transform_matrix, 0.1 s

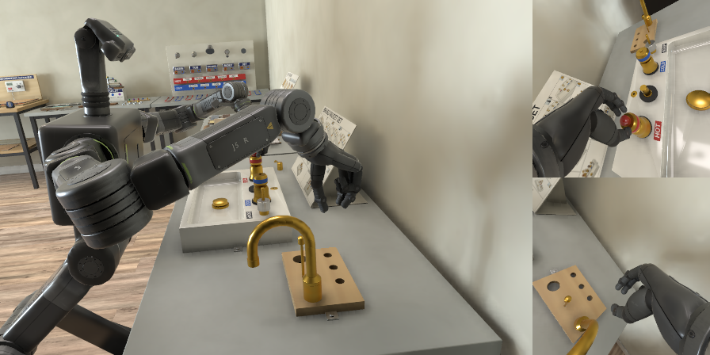R 544 -337 221, 0 0 -100, 92 39 1, 27, tips 15 26 125, 24 68 126, 6 68 125, -10 41 66, -21 39 60. L 431 250 175, 0 0 -100, -61 79 0, 29, tips 15 -25 124, 24 -68 125, 6 -69 125, -10 -40 60, -22 -40 54. Base. Camera 367 -1003 519, 7 94 -33, 99 -10 -6
right matrix: -0.394 0.919 0.005 0.544 0.919 0.394 0.004 -0.337 0.002 0.006 -1.000 0.221; gripper: 0.027; thumb: 0.015 0.026 0.125; index: 0.024 0.068 0.126; middle: 0.006 0.068 0.125; ring: -0.010 0.041 0.066; little: -0.021 0.039 0.060
left matrix: -0.794 -0.607 -0.004 0.431 -0.608 0.794 0.002 0.250 0.002 0.004 -1.000 0.175; gripper: 0.029; thumb: 0.015 -0.025 0.124; index: 0.024 -0.068 0.125; middle: 0.006 -0.069 0.125; ring: -0.010 -0.040 0.060; little: -0.022 -0.040 0.054
base: 0.000 0.000 0.000

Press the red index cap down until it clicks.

right index: 0.023 0.068 0.126; middle: 0.006 0.068 0.126
left matrix: -0.794 -0.608 -0.004 0.431 -0.608 0.794 0.001 0.249 0.003 0.003 -1.000 0.180; gripper: 0.028; ring: -0.010 -0.040 0.062; little: -0.021 -0.040 0.059
